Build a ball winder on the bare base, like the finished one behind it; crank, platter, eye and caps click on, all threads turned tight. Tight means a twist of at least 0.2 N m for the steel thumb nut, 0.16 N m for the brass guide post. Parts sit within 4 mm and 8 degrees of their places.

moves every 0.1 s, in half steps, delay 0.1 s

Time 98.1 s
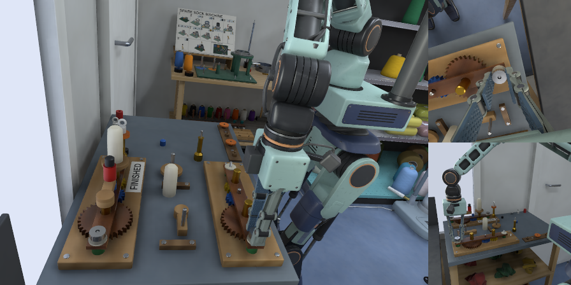C527 R536594349501600501490501400024e552468415

R500500500500608500500
R501500498500608500500
R501500498500608500500
R501500498502608501500
R501500498502608501500
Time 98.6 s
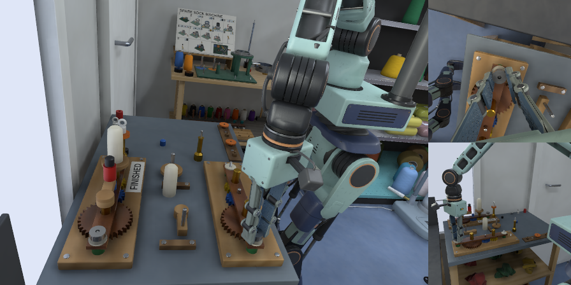C527 R536594349501600500409501458024e561465410

R499500497500610500500
R499500497499610502500e538496478
R499500497499608502500
R499500497499610502500
R499500497500608500500
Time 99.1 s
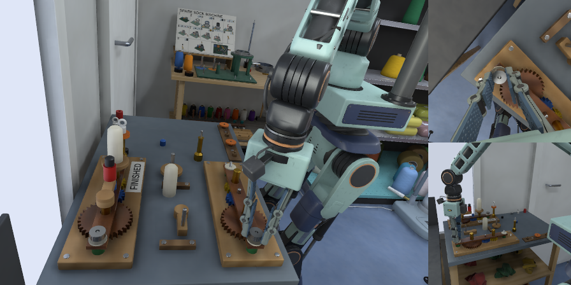C527 R536594349501600501419500558024e570464404

R499500497500608500500
R499500497499610502500
R499500497501608503500
R499500497502608501500
R500500500500608500500
